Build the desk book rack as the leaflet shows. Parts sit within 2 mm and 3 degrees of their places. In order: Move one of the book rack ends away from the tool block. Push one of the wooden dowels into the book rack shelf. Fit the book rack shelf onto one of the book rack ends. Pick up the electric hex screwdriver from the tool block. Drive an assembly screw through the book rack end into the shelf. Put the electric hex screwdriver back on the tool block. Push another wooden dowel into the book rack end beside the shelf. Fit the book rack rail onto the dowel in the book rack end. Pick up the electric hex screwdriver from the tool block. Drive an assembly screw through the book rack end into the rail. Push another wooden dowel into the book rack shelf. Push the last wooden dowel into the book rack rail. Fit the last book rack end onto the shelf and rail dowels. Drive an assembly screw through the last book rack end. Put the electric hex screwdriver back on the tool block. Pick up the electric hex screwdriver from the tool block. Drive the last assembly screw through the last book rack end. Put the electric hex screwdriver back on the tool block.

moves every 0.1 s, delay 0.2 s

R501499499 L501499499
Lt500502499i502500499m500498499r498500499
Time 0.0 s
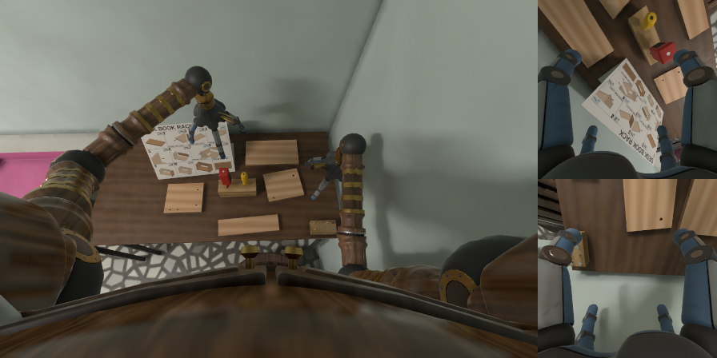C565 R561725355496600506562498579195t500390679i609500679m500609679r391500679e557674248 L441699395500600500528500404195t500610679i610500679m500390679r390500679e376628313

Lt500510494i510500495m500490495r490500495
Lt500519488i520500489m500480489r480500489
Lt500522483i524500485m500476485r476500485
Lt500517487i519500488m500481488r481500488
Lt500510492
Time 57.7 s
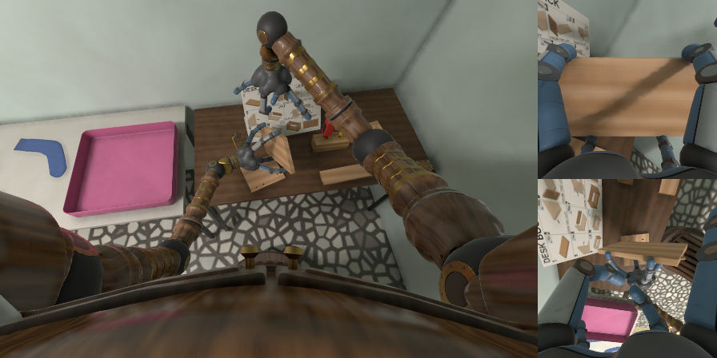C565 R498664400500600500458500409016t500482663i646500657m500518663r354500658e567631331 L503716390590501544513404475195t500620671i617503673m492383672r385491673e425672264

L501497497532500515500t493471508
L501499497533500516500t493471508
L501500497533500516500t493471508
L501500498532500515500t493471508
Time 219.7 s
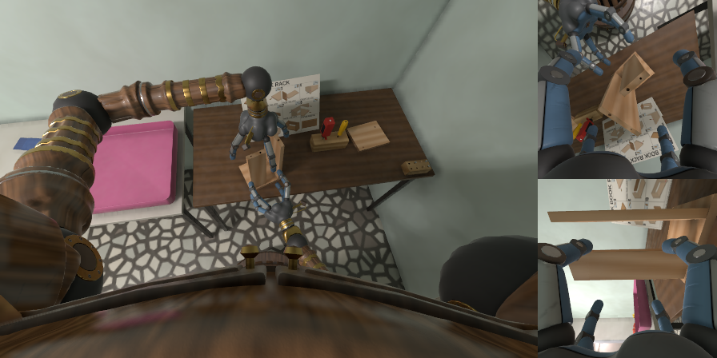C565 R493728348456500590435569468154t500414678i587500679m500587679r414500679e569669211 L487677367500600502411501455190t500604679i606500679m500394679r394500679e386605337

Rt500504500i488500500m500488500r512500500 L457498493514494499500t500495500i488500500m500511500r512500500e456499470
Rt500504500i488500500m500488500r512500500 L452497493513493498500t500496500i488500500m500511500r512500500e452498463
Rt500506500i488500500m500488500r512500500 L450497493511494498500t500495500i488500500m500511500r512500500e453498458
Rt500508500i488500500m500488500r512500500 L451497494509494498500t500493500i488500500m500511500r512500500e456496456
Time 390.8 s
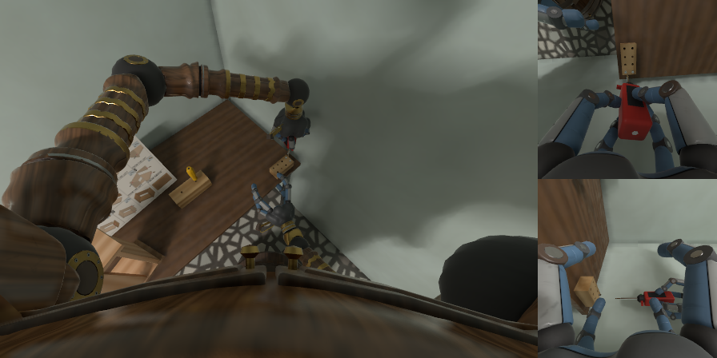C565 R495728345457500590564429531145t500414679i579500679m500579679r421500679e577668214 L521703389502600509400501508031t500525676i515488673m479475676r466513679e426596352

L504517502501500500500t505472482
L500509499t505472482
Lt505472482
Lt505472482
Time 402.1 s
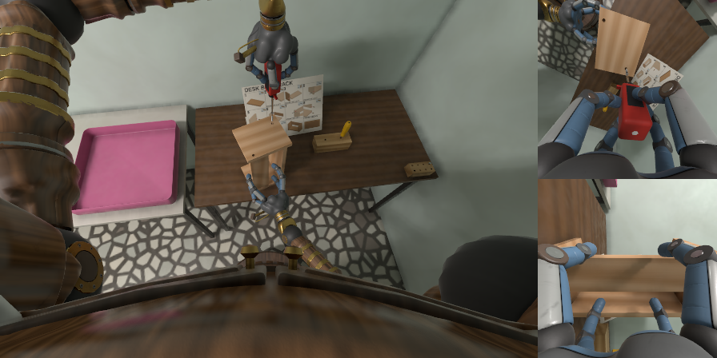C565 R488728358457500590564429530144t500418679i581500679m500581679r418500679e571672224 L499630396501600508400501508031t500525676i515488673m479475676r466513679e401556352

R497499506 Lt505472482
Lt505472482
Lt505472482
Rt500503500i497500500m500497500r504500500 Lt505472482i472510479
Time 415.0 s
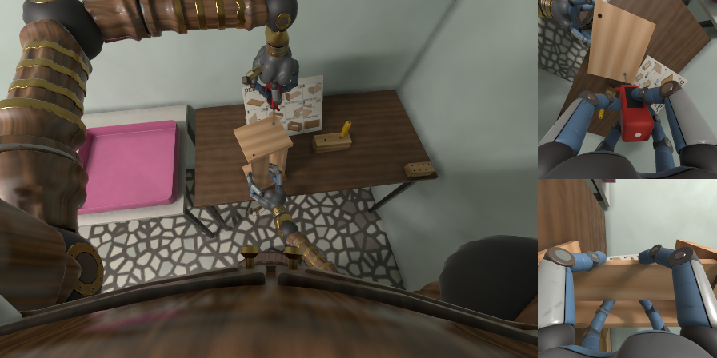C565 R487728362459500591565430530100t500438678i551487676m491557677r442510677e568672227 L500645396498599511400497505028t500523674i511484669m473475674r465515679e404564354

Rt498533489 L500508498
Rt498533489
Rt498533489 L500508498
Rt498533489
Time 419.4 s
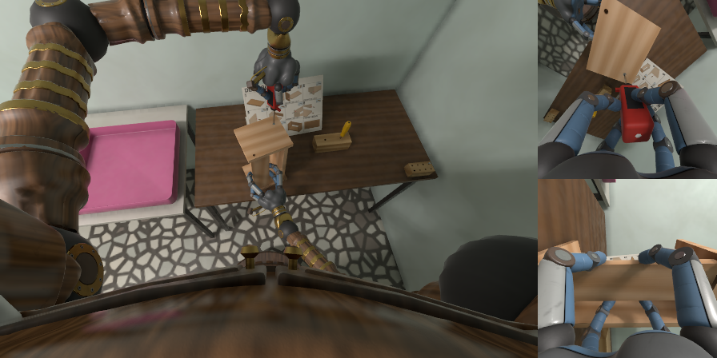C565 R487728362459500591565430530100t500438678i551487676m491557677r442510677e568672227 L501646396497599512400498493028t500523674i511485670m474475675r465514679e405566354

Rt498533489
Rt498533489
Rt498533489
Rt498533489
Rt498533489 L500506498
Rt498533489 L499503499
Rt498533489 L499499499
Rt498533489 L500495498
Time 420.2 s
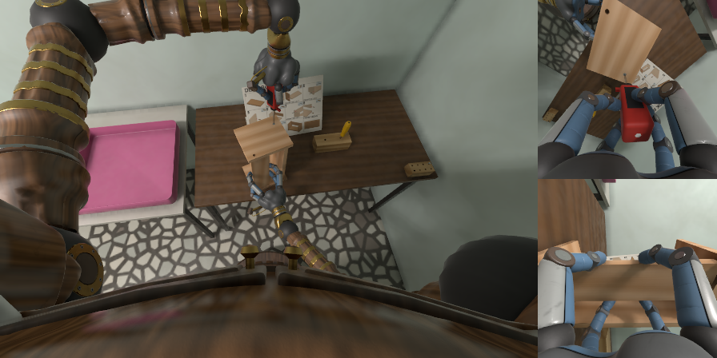C565 R487728362459500591565430530100t500438677i551487676m491557677r442510677e568672226 L501646396497599511400498492029t500524675i512485670m474475675r465514679e405566354

Rt498533489 L500489498i472515477m525544469r554486463
Rt498533489 L500483498e502490501
Rt498534489m532456479 L500479498e501487501
Rt498534489 L500479498
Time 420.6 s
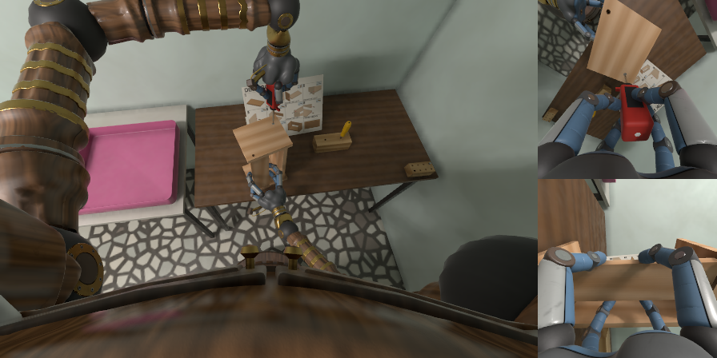C565 R487727361459500591565430530100t500437678i552486676m492557677r443510677e568672225 L501642395497599510400497492031t500525676i514488672m479475676r466512679e405564353

Rt498534489r545467479 L500489497i467510473m518544468r552489464
Rt498534489 Li466508472m515544467r552490464
Rt498534489
Rt498534489 Li466507472m514544468r552491465
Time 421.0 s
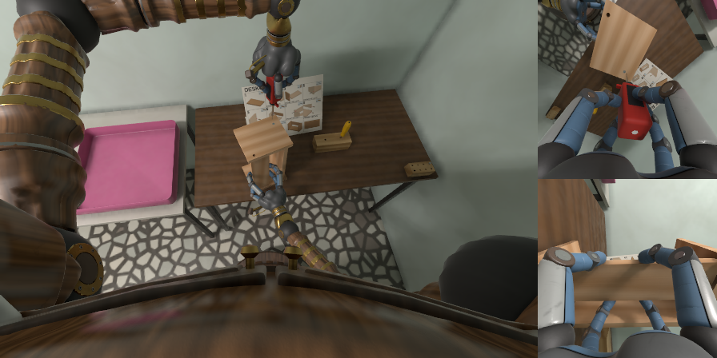C565 R487728361458500591566431530100t500437678i552486676m492557677r443510677e568672226 L501638395497599511400497493032t500526676i516489672m481474676r466512679e405561354

Rt498534489
Rt498534489 Lt501471481m514544468r552492465
Rt498534489
Rt498534489 L499498498500499500500t501471481i467506472m513544468r552493465
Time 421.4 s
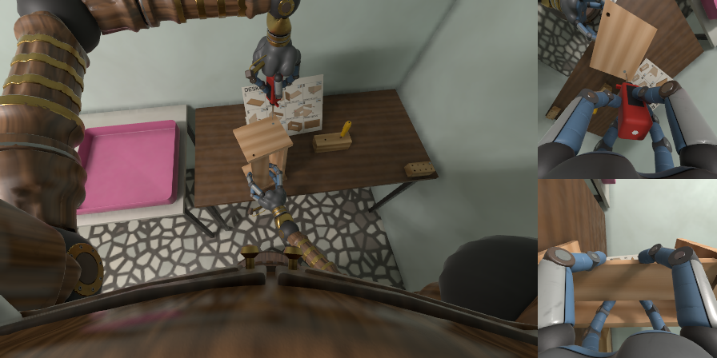C565 R487728361458500591565431530100t500437678i552486676m492557677r443510677e569672225 L501638395497599511400497493031t500526676i515489672m481474676r466512679e405561353

R499498499501499498500t498534489
Rt498534489 L500498499
Rt499531491i464532484m527456481r544472481 Lt501471481i467506473m513543468r552494465
R500498499t499514497i484516496m510477494r524489494 Lt501471481m512543468
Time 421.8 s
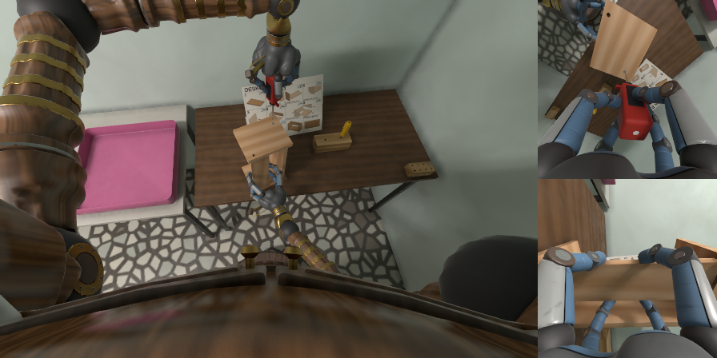C565 R487728361458500591565431531100t500437678i552486676m492557677r443510677e569672226 L500638395497599510400497492031t500525676i515488672m479475676r466512679e405561353

Rt500499500i500500501m500500501r500500501 Lt501471480i468505473
Ri501500500m500501500r499500500 Lt501471481m514542470
R501499499t500499500i502501500m502502500r499500500 Lt501472481i470507475
Ri502502500m503502500r499499500 Lt502472481i471508476
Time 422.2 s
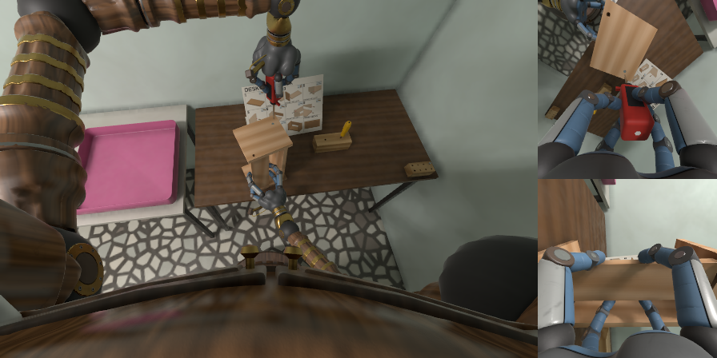C565 R487727361458500591565430530104t500434678i552485676m489558677r440510678e569672226 L501638395497599510400497492030t500525675i512486670m476475675r465514679e405561354

Rt500498500i504501500m502503500r498499500 Lt502472481
Rt500491501i518505502m505513501r488495501 Lt502472481
Rt500484501i525511502m506521501r480495501 Lt502472481
R503500495t500483501i522511502m508521501r481493501 Lt502472481
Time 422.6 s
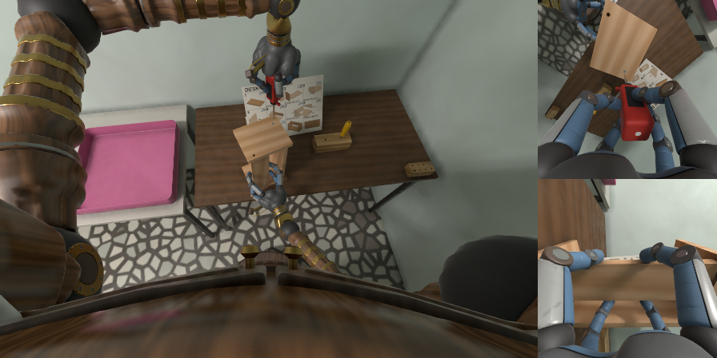C565 R487727361457500590564430530114t500430678i560487677m492564678r436509678e569672226 L501638396497599510400497492030t500525675i512486670m476475675r465514679e405561354

R505500489t500492500i512507500m505511500r489494500 Lt502472481i471507476
R507500484t500500499i505504500m503503500r496496500 Lt502472481
R508499482t500503500 Lt502472481
R511499476 Lt502472481
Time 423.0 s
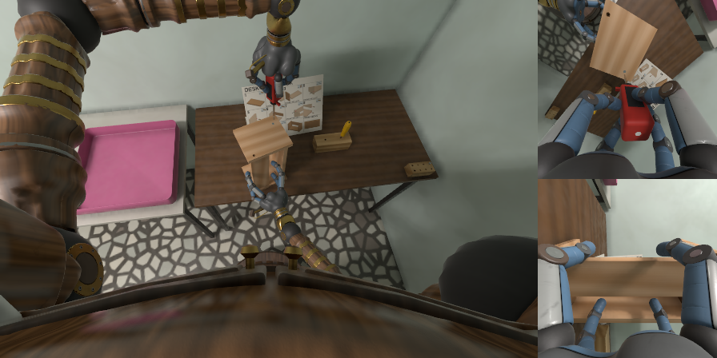C565 R489727358457500590564429531146t500416679i581499679m500582679r418501679e571671222 L501638396497599510400497492030t500525675i512486670m475475675r465514679e405561354

R513499470 Lt502472481
R513499471 Lt502472482r552493465
R510499478 Lt502472482
R505499488 Lt502472481m515542471
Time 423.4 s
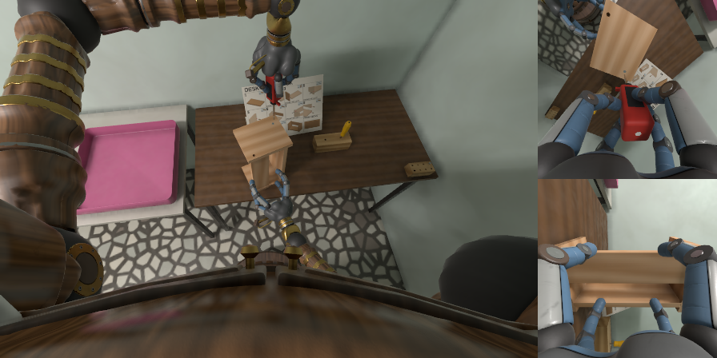C565 R494727346457501590564429531144t500418679i581500679m500582679r418501679e577668214 L501638396497599510400497492029t500525675i512486670m475475675r465515679e405561354

R501500496 Lt502472481
R500500499 Lt502472481i472508477
Lt502472481
Lt502472481m517542471
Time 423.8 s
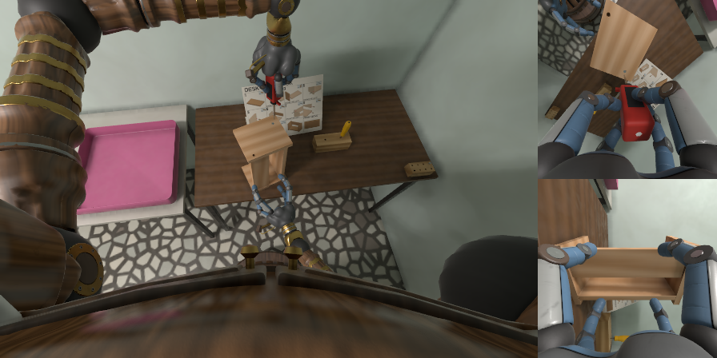C565 R496727344457500590564429531144t500418679i581500679m500582679r418501679e578668212 L501638396497599510400497492029t500524675i511485670m474476674r465515679e405561354

Lt502472481 B502498497
Lt502472481 B508492490
Lt502472481 B515484480
Lt502472481 B521477470
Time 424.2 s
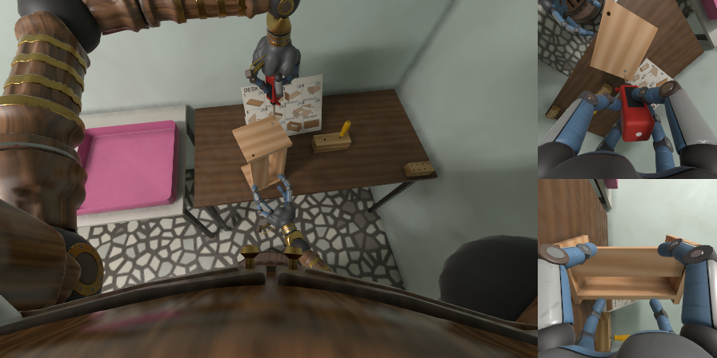C564 R496727344457500590564429530144t500418679i581500679m500582679r418501679e579668213 L501637396497599511400498492029t500524675i511485670m474476674r465515679e406561355

Lt502472481r553492465 B527470462
Lt502472481 B532463455
Lt502472481i473509478 B536458449
Lt502472481 B539455444
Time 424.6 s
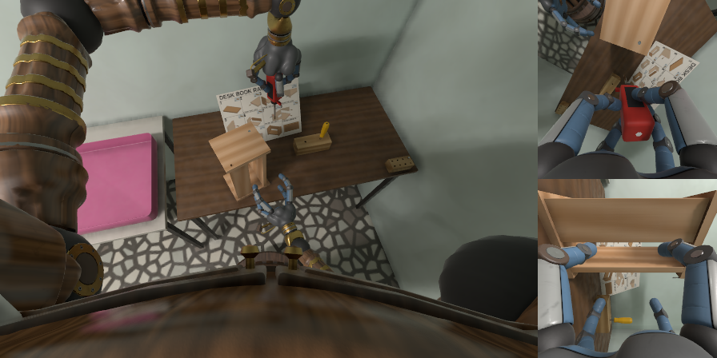C565 R497727344457500590564429530144t500418679i581500679m500582679r418501679e579668212 L502638396497599510400498492029t500524675i511485670m474476674r465515679e407561354

Lt502472481m517541472 B541452440
Lt502472481 B542450438
Lt502472481 B542450437
Lt502472481 B541451438
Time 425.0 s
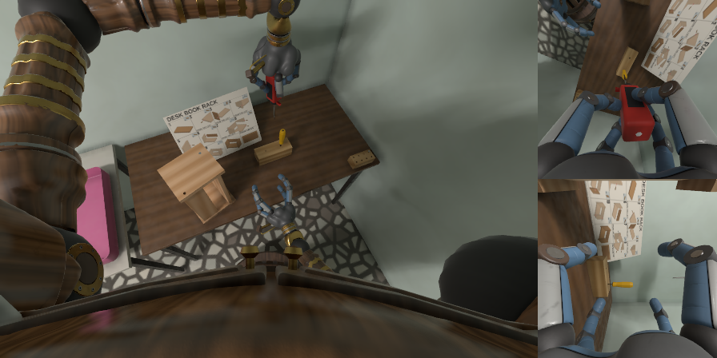C565 R496727343457500590564429531144t500418679i581500679m500582679r418501679e579668211 L501638396497599510400498492029t500524675i512485670m474475674r465515679e406561353

Lt502472481 B540452441
Lt502472481 B538456445
R500499498500501500500 Lt502472481 B535460450
Lt502472481r553492464 B530466456
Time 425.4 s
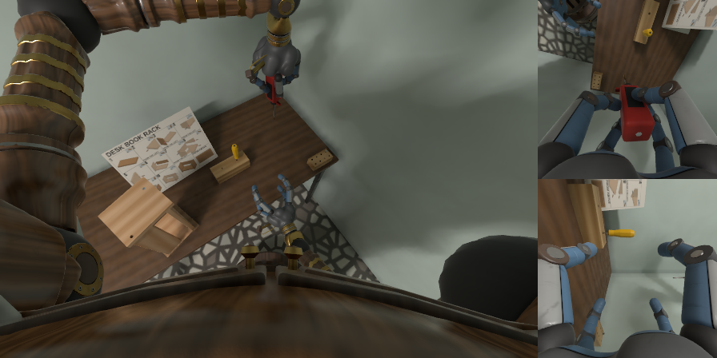C565 R495727343457500590564430531144t500418679i581500679m500582679r418501679e578667211 L500638395496599510400497492029t500524675i512485670m474475674r465515679e404561353

Lt502472481 B525472464
Lt502471481 B519479473
Lt502471480 B513486482
R497499498 Lt502471480 B506494491
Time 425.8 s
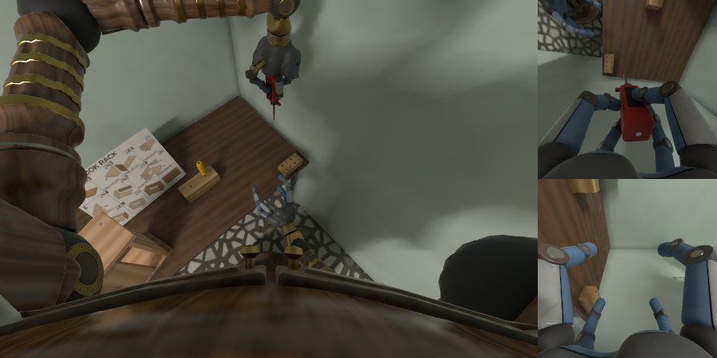C565 R495727342458500591564430530144t500418679i581500679m500582679r418501679e576667210 L500638395496599510400497492029t500524675i512485670m474475674r465515679e403561353

Lt502472480
Lt502472480
Lt502472481
Lt502472481
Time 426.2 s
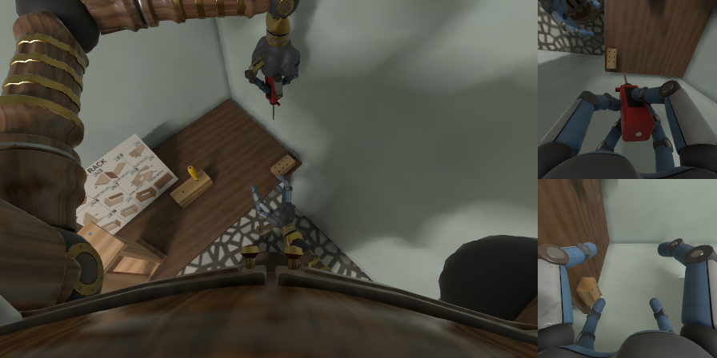C565 R495727343458500591564429530144t500418679i581500679m500582679r418501679e578668211 L500637395496599510400497492029t500524675i511485670m474475674r465515679e404561354

Lt502472481
Lt502472480
Lt502472480m516541472
Lt502472480
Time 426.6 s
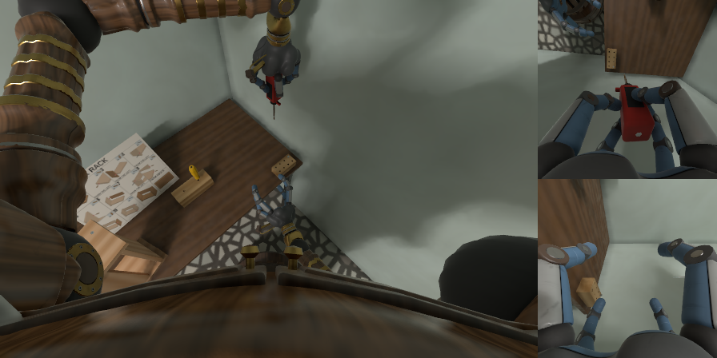C565 R496727343458500591564430530144t500418679i581500679m500582679r418501679e577668211 L500638396497599510400497492029t500524675i511485670m474475674r465515679e405561354

Lt502472481i473510479
Lt502472481i474510479m516541473r552492465
Lt502477486i480510486m516534480r546492473
Lt502482489i487509491m515527486r539493479
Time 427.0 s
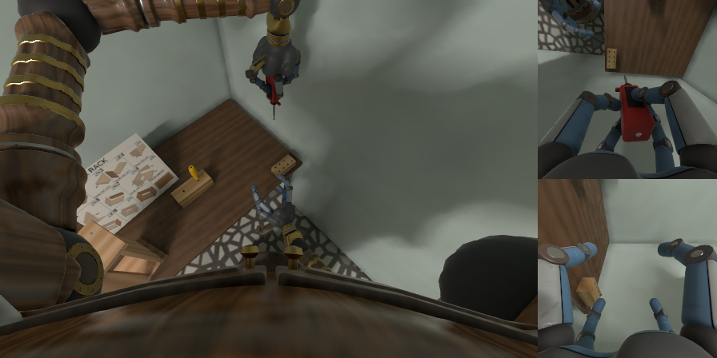C565 R496727343458500591564429530144t500418679i581500679m500582679r418501679e578668211 L501638396497599510400497492029t500524675i511485670m474475674r465515679e405561354

Lt502485492i491509495m514522490r534493483
Lt502487493i493508496m512519492r531494486
Lt502488494i494506497m511518492r528496488
Lt502488494i493504496m510517492r525498489
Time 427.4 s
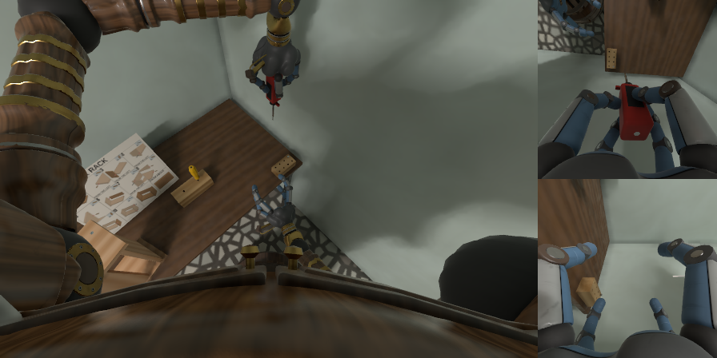C565 R496727343458500591564430530144t500418679i581500679m500582679r418501679e577668211 L501638396497599510400497492032t500526676i515488672m479474676r465512680e405561354

Lt502489494i492502495m509516492r524499489
Lt502489495i492501496m508516493r523499490
Lt502490495i492501496r522499490
Lt502490495i493501496m507516493
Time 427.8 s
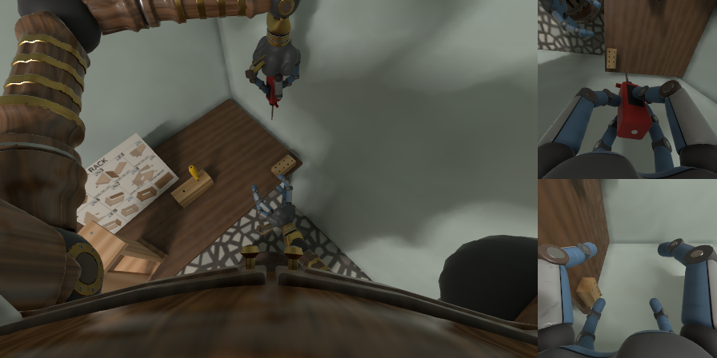C565 R496727343458500591564430530144t500418679i581500679m500582679r418501679e578668211 L501638396497599510400497492034t500527677i518489673m483473677r466511680e405561354

Lt502490495m507515493r521499491
Lt502490495
Lt502489495i491500495m506516492r522499490
L502504499t502480488i477499485m502530482r535501480
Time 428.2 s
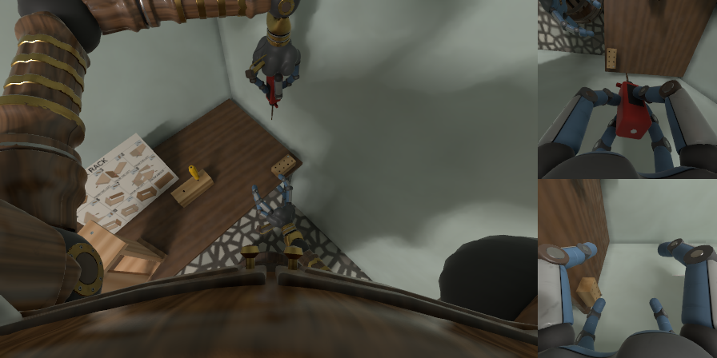C565 R496727343458500591564430530144t500418679i581500679m500582679r418501679e577668211 L501638396497599510400497492035t500527677i519490674m485473677r466510680e405561354

L504513499500501500500t502469479i464500471m503544468r550500466
L508526499500502500500t502469479m505544468r550499465
L513537499500503499500t502470480i470504476m511543470r551495465e514523503
L515545500500503499500t502472481i477509482m518541472r552492464e514524502
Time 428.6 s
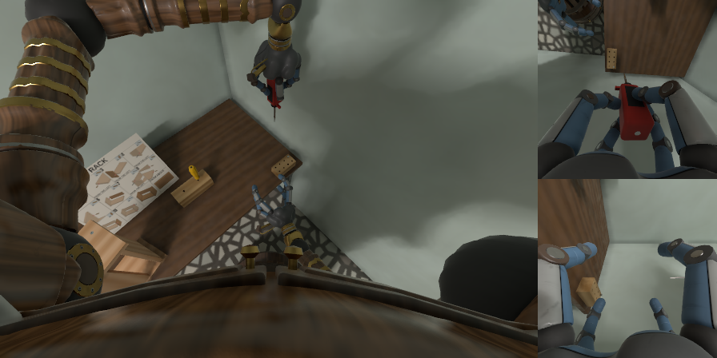C565 R496727344458500591564429530144t500418679i581500679m500582679r418501679e578668212 L502644396497599510400497494028t500524675i509483668m472476674r466517679e407566354

L515548500500503499500t502472481i478510483r552491464e518527502
L516549500501504499500t502472481i478511484e519529501
L516550500501504499500t502472481m519541472e518531499
L516550500501503499500t502472481e519530498
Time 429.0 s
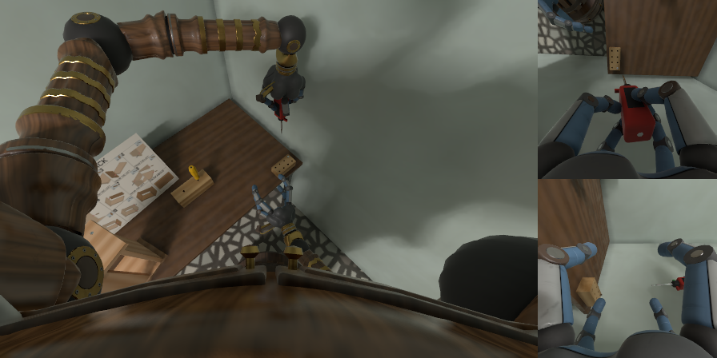C565 R496727343458501591564430530144t500418679i581500679m500582679r418501679e577668211 L510669397498600510400498500028t500524675i509482668m472476674r466516679e414577355

L516550500501503499500t502472481i478512484r552490464e520529497
L516550500501504499500t502472481e522529496
L515550500501504499500t502472481e523529495
L513545500501503499500t502472481i479513484e521526494
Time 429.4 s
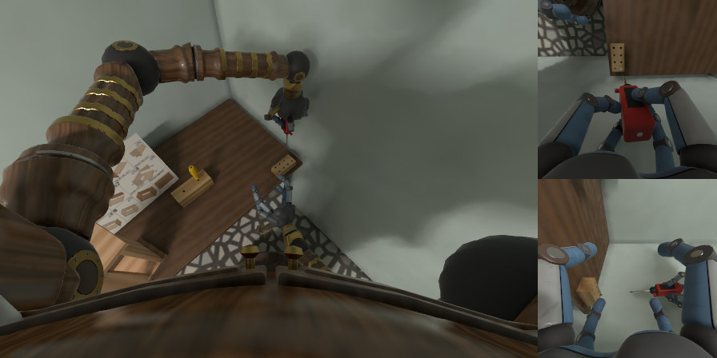C565 R496727343458501591564430530144t500418679i581500679m500582679r418501679e577668211 L516690398499600509400499504028t500524675i509482668m473476674r466516679e424590354

L510538499501502499500t502472481e517522494
L506528499t502472480i479514484r553489463e513516495
L502519499t502472480e508512496
L500510499t502472480m519541472e504507498
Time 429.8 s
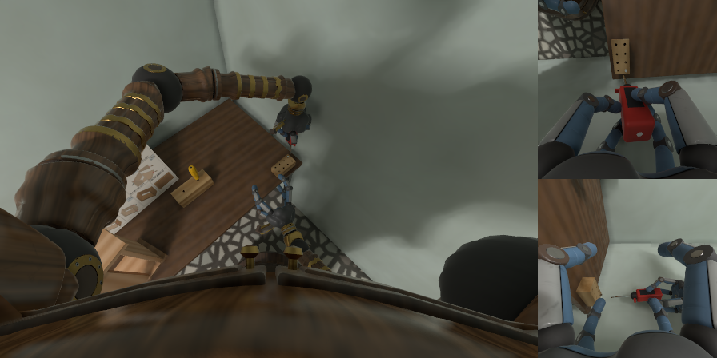C565 R495727343458500591564430530144t500418679i581500679m500582679r418501679e577668211 L521708398500600509400500508028t500524675i509482668m473476674r466516679e431600351

L499502499500500499500t502472480i479515484e500503499
Lt502472480i479515485r553488463
Lt502471480i479516485
Lt502471480
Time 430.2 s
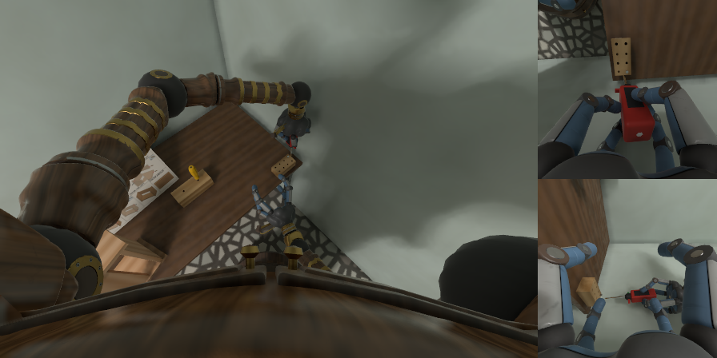C565 R496727343458500591564430530144t500418679i581500679m500582679r418501679e577668211 L521710398501600509400500508028t500524675i509482668m473476674r466516679e432602351

L500498499t502471480i479517485
Lt502471480m519541472
Lt502471480r553487463
Lt502471480i479518485
Lt502471480m519541472
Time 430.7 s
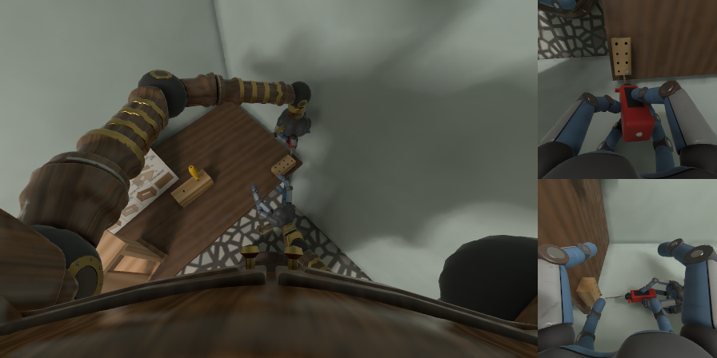C565 R496727343458500591564430530144t500418679i581500679m500582679r418501679e577668211 L521710398501600509400500508028t500524675i509483668m473476674r466516679e432602351

Lt502471480
Lt502471480i479519485
L499496499t502471480
L499488499t502471480r553487463
L497480498500501500500t502471479r553486463
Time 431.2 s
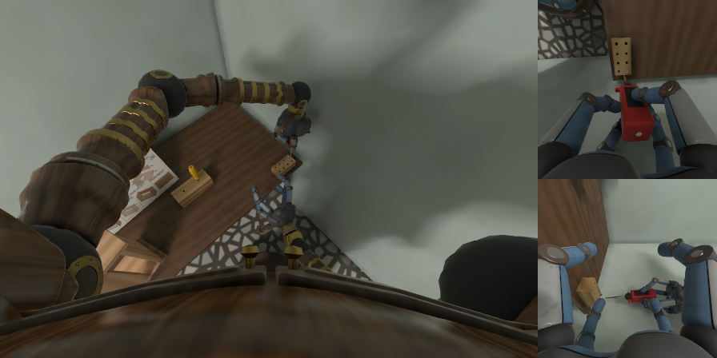C565 R496727343458500591564430530144t500418679i581500679m500582679r418501679e577668211 L521710398501600509400500508029t500524675i509483668m474476674r466516679e432602351

L490476496500504499500t502471479i479520485
L479478493498507497500t502471479e470487502
L462487488496511496500t502471479
L451496484495515495500t502470479
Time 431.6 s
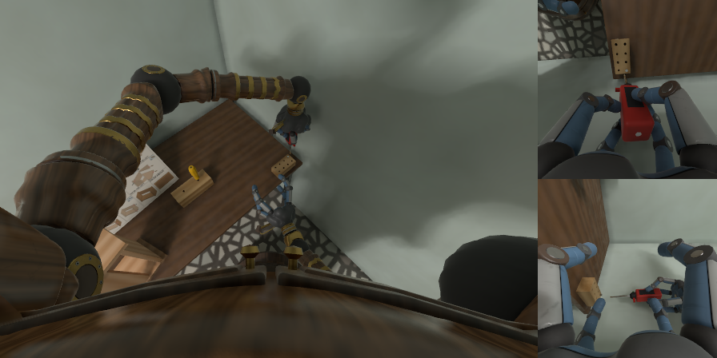C565 R495727343458500591564430530144t500418679i581500679m500582679r418501679e577668211 L518702397503600509401502512029t500524675i510483669m474475674r466516679e423597352

L447500481495516495500t502470479i478521484e443503485
L447499479495516495500t502470479e445499483
L448498479495515496500t502470478r553486462e449497482
L449498477496514497500t502470478e452496480
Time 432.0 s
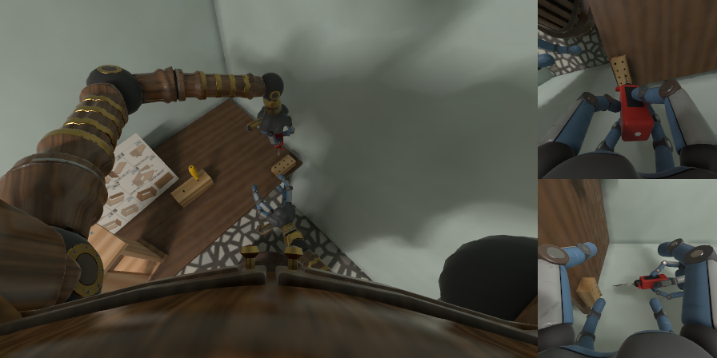C565 R496727343458500591564429530144t500418679i581500679m500582679r418501679e578668211 L498701390511599501406510533029t500524675i510483669m475475675r466515679e399597346

L451497476496512497500t502470478m517541471e454496477
L451496475497511497500t502470478i478521484e456494476
L451496474498511498500t502470478
L451495473498510499500t502470478i478522484
